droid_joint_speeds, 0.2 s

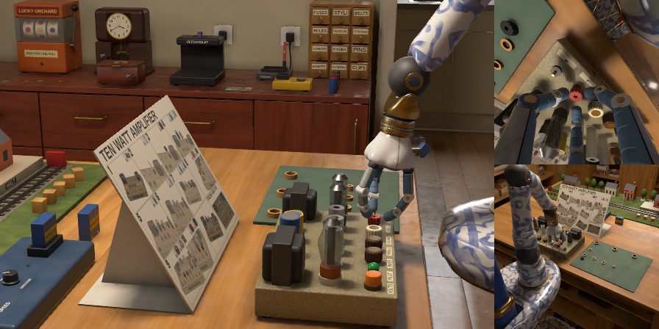R joints -27 1 -12 145 0 24 -93, 350 74 93, 18 4 -98, -30 95 -1, 28, tips 0 -22 146, 20 11 147, -19 11 146. Torso joints 510. Base. Camera 341 1435 594, 17 -94 -30, -98 -18 0

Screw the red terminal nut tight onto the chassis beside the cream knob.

[0.07, 0.01, 0.08, 0.01, -0.02, -0.03, -2.05, 0.79, 0.000, -0.005, 0.000, 0.005, 0.005, 0.000, -0.008, 0.001, 0.000, 0.000, 0.000, 0.000, 0.00]
